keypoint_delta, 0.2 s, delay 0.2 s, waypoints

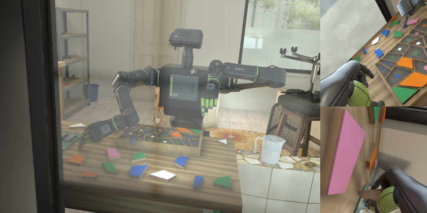R -299 515 1203, -78 49 38, -44 0 -90, 12, tips 14 28 124, 15 65 125, 7 45 63, -10 43 56, -22 41 51. L 229 406 1354, 0 100 -1, 33 1 94, 39, tips 15 -10 124, 14 -84 125, 6 -44 74, -10 -40 66, -22 -39 59. Base. Camera 559, 1 28 96, 100 -5 0

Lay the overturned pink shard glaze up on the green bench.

R506494496513530481523530503t502506499i501493498m500499502r500500502l501499501 L499500500500500500500500500t500500500i500500500m500500500r500500500l500500500 B500500500
